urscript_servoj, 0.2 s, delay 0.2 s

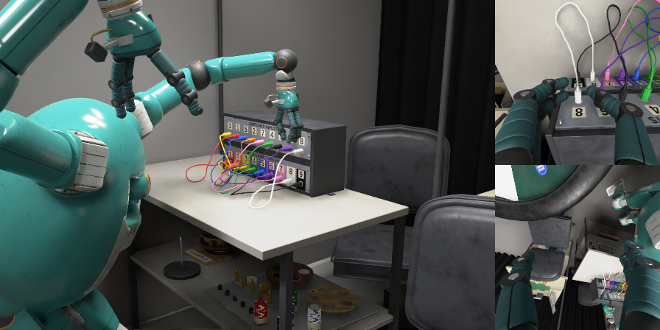R joints 107 128 -28 102 139 -115 -116, 280 -402 392, 24 25 -94, -83 55 -7, 126, tips 0 -75 146, 12 74 147, -12 74 147. L joints 136 88 -94 85 106 -96 -33, 546 395 198, 5 4 -100, -52 85 1, 26, tips 0 22 145, 12 -21 146, -12 -21 147. Torso joints 365. Base. Camera 422 -1218 490, 0 97 -23, 100 0 0
servoj([1.8706, 2.2423, -0.4866, 1.7843, 2.4300, -2.0132, -2.0285]) # right
rq_move(0) # right
set_thumb([0.000, -0.075, 0.146]) # right
set_index([0.012, 0.074, 0.147]) # right
set_middle([-0.012, 0.074, 0.147]) # right
servoj([2.3667, 1.5374, -1.6429, 1.4862, 1.8514, -1.6766, -0.5833]) # left
rq_move(202) # left
set_thumb([0.000, 0.022, 0.145]) # left
set_index([0.012, -0.021, 0.146]) # left
set_middle([-0.012, -0.021, 0.147]) # left
set_torso([0.365])
set_base([0.000, 0.000, 0.0000])

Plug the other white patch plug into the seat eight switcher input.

servoj([2.4930, 1.6160, -1.6012, 1.7535, 1.9311, -1.7731, -0.3520]) # left
rq_move(160) # left
set_thumb([0.000, 0.032, 0.145]) # left
set_index([0.012, -0.032, 0.146]) # left
set_middle([-0.012, -0.032, 0.147]) # left
set_base([0.000, 0.000, -0.0001])
